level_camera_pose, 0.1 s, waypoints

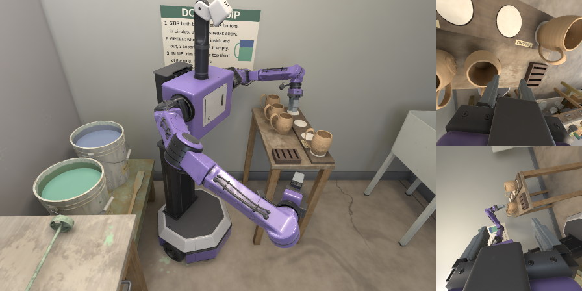R 276 565 538, 43 25 87, -10 97 -23, 94. L 476 660 1274, 4 94 -33, 8 -33 -94, 44. Base. Camera 1629, 3 60 80, 100 -5 0
R569641385543525587490597477094 L619665568504594467508467406044 B500500500

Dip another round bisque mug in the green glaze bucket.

L615666574505595469514468406044
